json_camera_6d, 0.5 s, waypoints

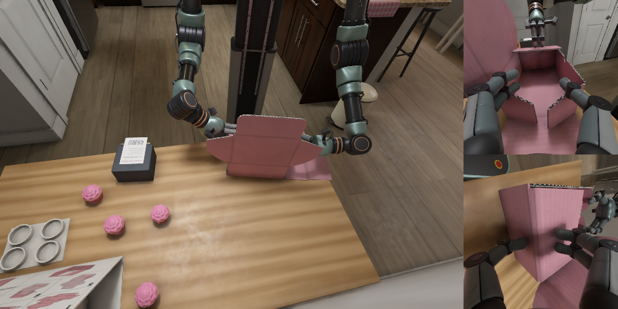R 4 -39 820, 65 46 61, 76 -36 -54, 38, tips 0 -28 128, 12 27 130, -12 27 130. L 204 -30 817, -99 1 13, 8 -73 68, 65, tips 0 39 146, 12 -43 147, -12 -42 147. Base. Camera 1506, 6 -58 -81
{"right": {"position": [0.004, -0.039, 0.820], "rotation": [0.029, -0.810, 0.586, 0.763, -0.361, -0.537], "gripper": 0.038, "thumb": [0.000, -0.028, 0.128], "index": [0.012, 0.027, 0.130], "middle": [-0.012, 0.027, 0.130]}, "left": {"position": [0.204, -0.030, 0.817], "rotation": [-0.099, -0.680, -0.727, 0.078, -0.733, 0.675], "gripper": 0.065, "thumb": [0.000, 0.039, 0.146], "index": [0.012, -0.043, 0.147], "middle": [-0.012, -0.042, 0.147]}, "base": [0.000, 0.000, 0.000]}

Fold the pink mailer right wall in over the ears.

{"right": {"position": [0.007, -0.027, 0.835], "rotation": [0.029, -0.807, 0.589, 0.813, -0.325, -0.484], "gripper": 0.043, "thumb": [0.000, -0.030, 0.129], "index": [0.012, 0.030, 0.131], "middle": [-0.012, 0.030, 0.131]}, "left": {"position": [0.203, -0.028, 0.826], "rotation": [-0.102, -0.664, -0.741, 0.071, -0.748, 0.660], "gripper": 0.070, "thumb": [0.000, 0.044, 0.146], "index": [0.012, -0.044, 0.147], "middle": [-0.012, -0.044, 0.147]}, "base": [0.000, 0.000, 0.000]}
